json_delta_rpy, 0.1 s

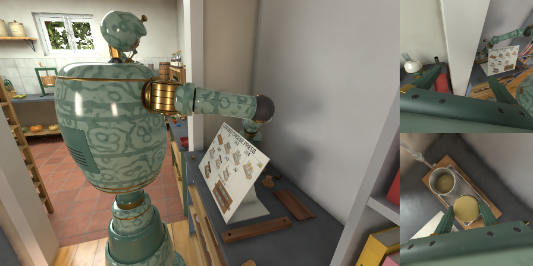R 550 -362 109, 36 12 -92, 32 -95 0, 54. L 465 301 501, 40 -80 -45, -91 -40 -10, 110. Base. Camera -392 -657 593, 77 51 -38, 55 -83 -1

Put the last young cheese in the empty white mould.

{"right": {"position": {"x": -0.5, "y": -0.1, "z": -0.1}, "grip": 0.47}}
